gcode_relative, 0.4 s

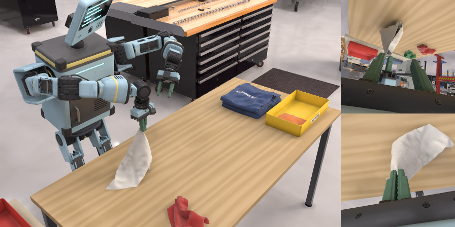R 463 16 233, -1 -1 -100, 7 -100 1, 2. L 384 243 300, 28 -68 -68, 92 38 0, 50. Base. Camera 1522 -909 1138, -59 62 -51, 73 68 -2

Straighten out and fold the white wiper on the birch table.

T1 G91 G1 X7.2 Y-13.5 Z65.4 A-0.1 B-0.1 C-1.5 S0.0
T2 G91 G1 X0.0 Y0.0 Z0.0 A0.0 B0.0 C0.0 S49.3
